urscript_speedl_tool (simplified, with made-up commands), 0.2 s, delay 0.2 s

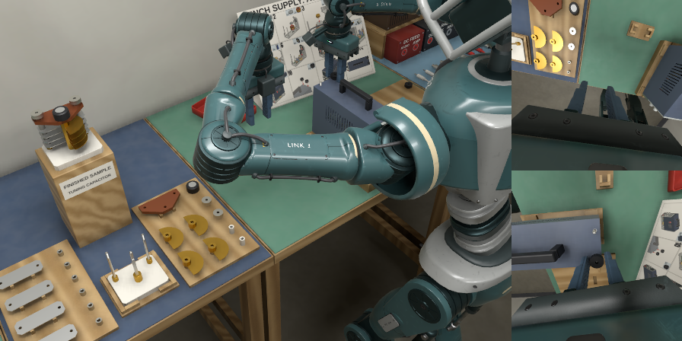R 175 809 1269, 1 100 0, -69 1 73, 28. L -25 730 991, 0 100 0, 82 0 57, 34. Base. Camera 1001, -3 67 74, 100 4 0

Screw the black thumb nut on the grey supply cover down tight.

right: speedl(in_tool([0.000, 0.000, 0.000, 0.00, 0.00, 0.00]), a=5)
right: rq_move(210)
left: speedl(in_tool([0.000, 0.000, 0.000, 0.00, 0.00, 0.00]), a=5)
left: rq_move(177)
set_base([0.000, 0.000, 0.00])
